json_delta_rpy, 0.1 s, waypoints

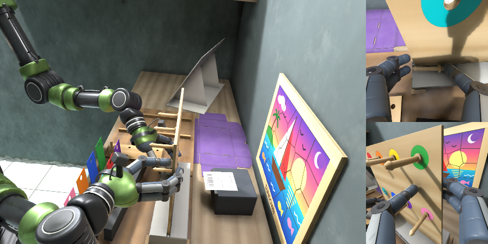R 635 -393 229, 91 41 0, 41 -91 0, 31, tips 0 -25 145, 12 23 146, -12 23 147. L 670 -172 70, 73 -20 -65, -31 -95 -6, 59, tips 0 39 145, 12 -37 147, -12 -37 147. Base. Camera 565 -845 614, 16 85 -50, 99 -13 9

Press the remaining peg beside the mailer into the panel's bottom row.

{"right": {"position": {"x": 0.4, "y": -0.1, "z": 0.1}, "rotation": {"roll": 0.2, "pitch": 0.5, "yaw": 0.3}, "thumb": {"thumb_x": 0.0, "thumb_y": -0.2, "thumb_z": -0.4}, "index": {"index_x": 0.0, "index_y": 0.1, "index_z": 0.0}, "middle": {"middle_x": 0.0, "middle_y": 0.1, "middle_z": -0.1}}, "left": {"position": {"x": 1.1, "y": 0.8, "z": -1.2}, "rotation": {"roll": -0.6, "pitch": 0.3, "yaw": -1.4}, "thumb": {"thumb_x": 0.0, "thumb_y": 0.0, "thumb_z": 0.3}, "index": {"index_x": 0.0, "index_y": -1.1, "index_z": 0.2}, "middle": {"middle_x": 0.0, "middle_y": -1.0, "middle_z": 0.2}}, "base": {"forward": 0.0, "left": -0.1, "turn_left": -0.1}}
